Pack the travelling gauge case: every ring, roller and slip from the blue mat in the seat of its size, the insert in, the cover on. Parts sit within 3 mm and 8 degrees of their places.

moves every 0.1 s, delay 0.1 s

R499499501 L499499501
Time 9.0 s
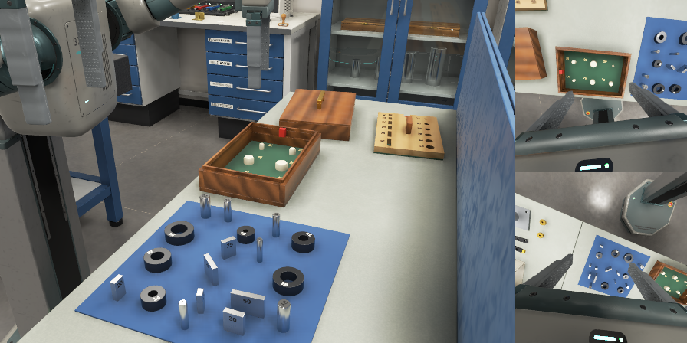C527 R447546378500600500513500599128e367499358 L504566480500600500487500401128e502511564

B503503494
B509509479
B517516462
B523522450
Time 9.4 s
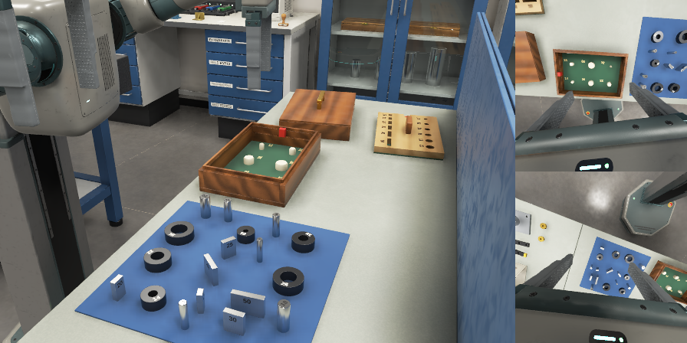C527 R442546377500600500519500598128e362499363 L505566475500600500481500402128e509511559

B525524445
B523522450
B517516463
B508507481
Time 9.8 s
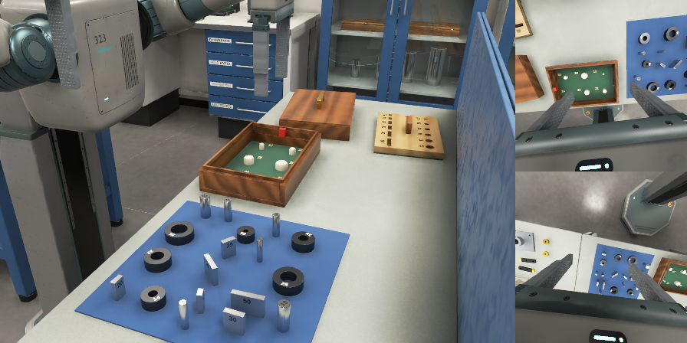C527 R435546377500600500533500594128e351500374 L511566465500600500467500406128e525511547

hold
R496499501
hold
hold
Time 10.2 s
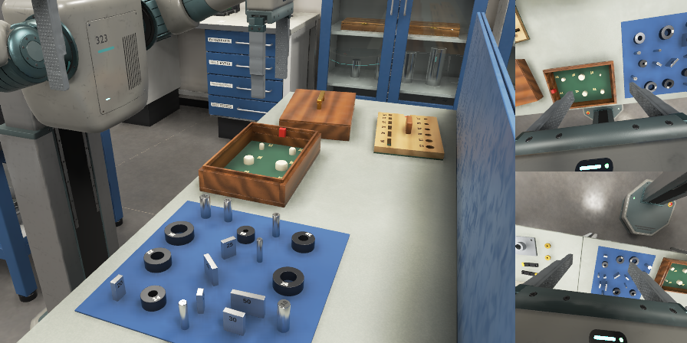C527 R432546376500600500534500594128e350500374 L509566463500600500466500406128e526511546

hold
hold
hold
hold
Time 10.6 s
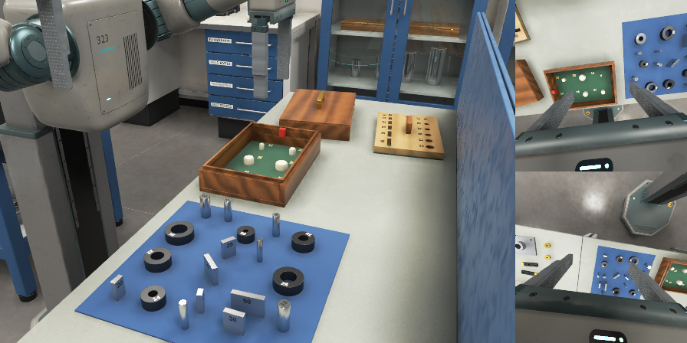C527 R433546377500600500534500594128e351499374 L510566463500600500466500406128e526511546

hold
hold
hold
hold
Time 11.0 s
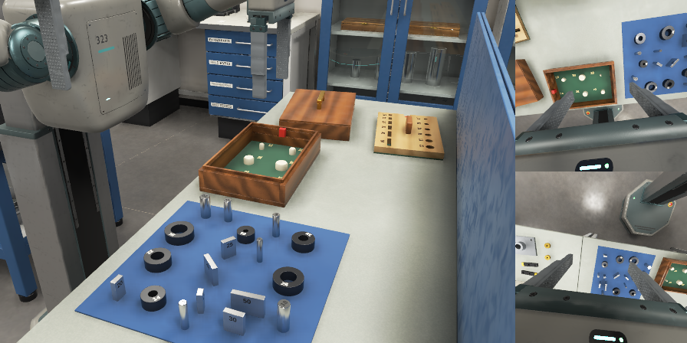C527 R433546377500600500534500594128e351499374 L510566463500600500466500406128e526511546

R498500501500501500500
R497501500500502500500
R497503499501505499500
R496505498501507499500
R495508497502510499500
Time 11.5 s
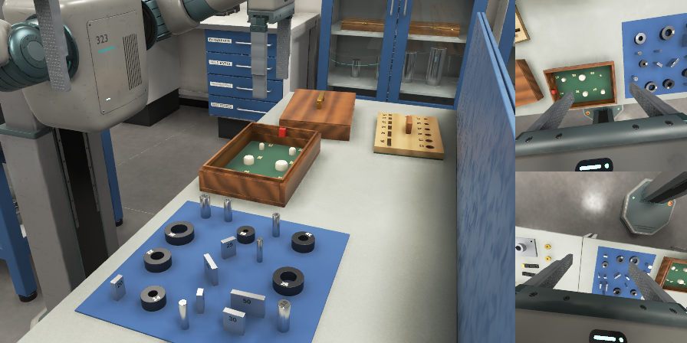C527 R432547376500600501537499593128e349501374 L510566463500600500466500406128e526511546

R494510497502512499500
R493512496503514499500
R493514496503516499500e493519494
R493517496503518499500e493523492
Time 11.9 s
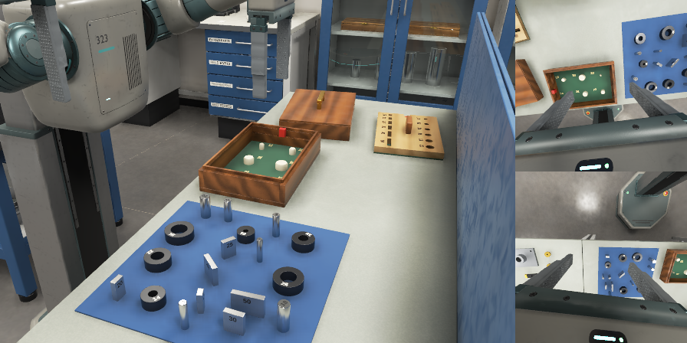C527 R430551374502600504551496586128e346506372 L510566463500600500466500406128e526511546

R494520496504519499500e494526491
R495522497504521500500e494527491
R497524498505522500500e496528491
R499525499505523500500e498530490
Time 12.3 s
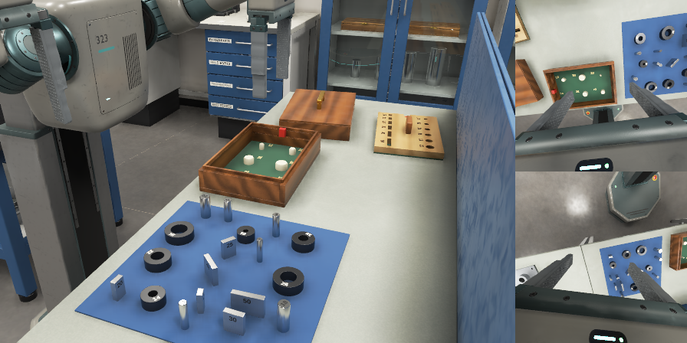C527 R429559373505600509572491569128e344516369 L510566463500600500466500406128e526511546

R501527501506524501500e500532489
R503528503506524501500e503534488
R506529504506524502500e507536487
R509529506506524503500e509535487
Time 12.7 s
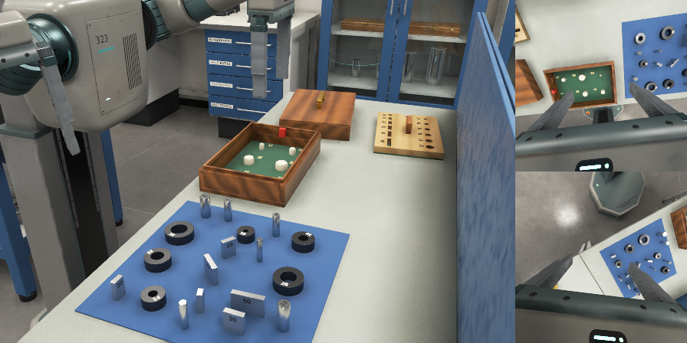C527 R430569373507599514589487544128e343527366 L510566463500600500466500406128e526511546

R513529509506524503500e515536486
R515528512506523504500e518535486
R518526514505523504500e522533486
R520524515505523505500e523528487
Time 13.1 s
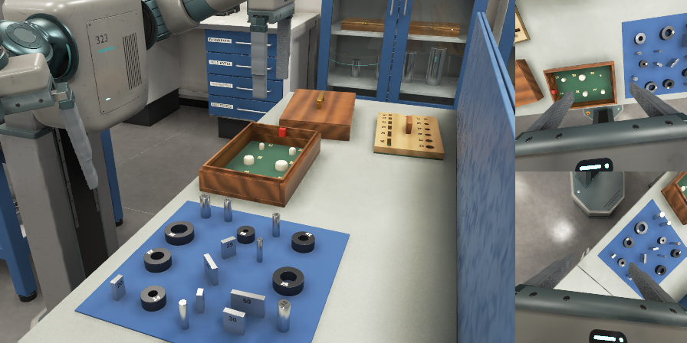C527 R435580376508598520598489516128e348539362 L510566463500600500466500406128e526511546

R522522516504522505500e525525487
R523521517503521506500e529522488
R524518518502520506500
R524516519501520506500
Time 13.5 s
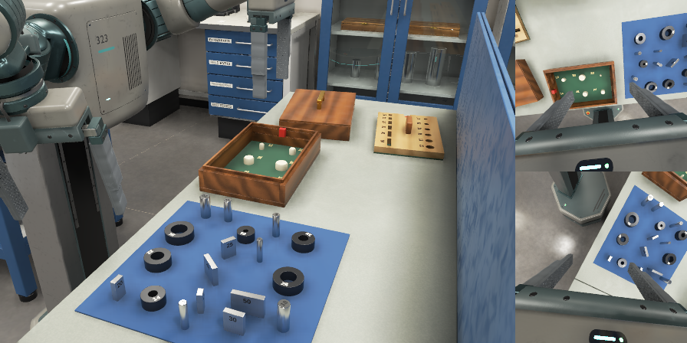C527 R442587380506597522600495492128e358547357 L510566463500600500466500406128e526511546

R523514519500520506500e533512491 Le500502498
R523511519499519505500e532508493
R523509519497519505500e534502493 Le500501498
R524507519496519505500e536499493
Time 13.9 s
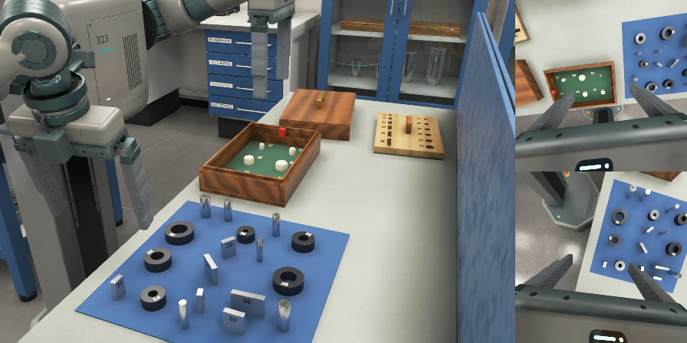C527 R450592386505598521595502470128e369550355 L510566463500600500466500406128e526511546

R521505516496517505500e533496495 Le500499498
R518503514496516504500e531494496 Le499500498
R516502513495515504500e528493497
R514500512495515503500e526492498
